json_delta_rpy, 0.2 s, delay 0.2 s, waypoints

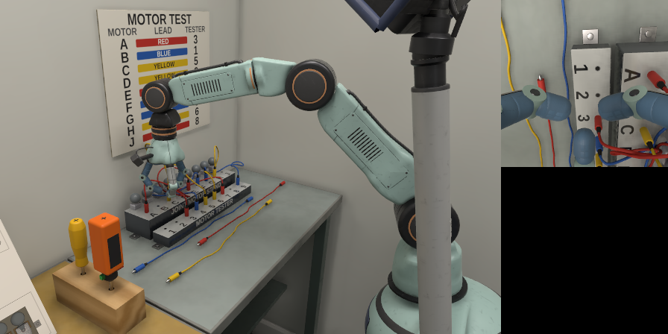R 546 180 142, -2 2 -100, 85 -53 -3, 24, tips 0 -20 132, 18 10 132, -17 10 133. Base. Camera -106 853 587, 48 -79 -37, -85 -53 3

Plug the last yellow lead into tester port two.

{"arm": {"position": {"x": -38.6, "y": 19.1, "z": -9.8}, "rotation": {"roll": 2.5, "pitch": 3.9, "yaw": -16.3}, "thumb": {"thumb_x": 0.0, "thumb_y": -0.2, "thumb_z": 0.4}, "index": {"index_x": -0.1, "index_y": -0.2, "index_z": -0.1}, "middle": {"middle_x": -1.4, "middle_y": 0.3, "middle_z": 0.2}}, "base": {"forward": -0.1, "left": -0.1, "turn_left": 0.0}}
